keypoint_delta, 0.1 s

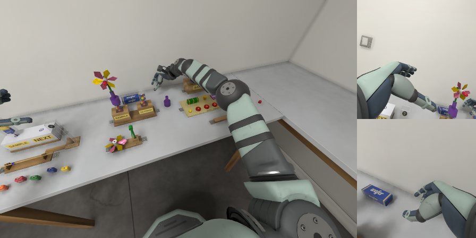R -131 404 603, -58 79 -22, -36 -1 93, 28, tips 13 11 105, 12 67 105, 5 37 63, -8 33 55. L -400 218 235, 51 26 82, 73 36 -58, 81, tips 13 10 103, 18 -89 104, 3 -89 105, -11 -90 102. Base. Head -20 48. Camera 473, 0 74 67, 100 0 0

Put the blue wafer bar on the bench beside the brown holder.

R490501496501500496498500505t500500500i500500500m500500500r500500500 L500500500500500500500500500 B500500500
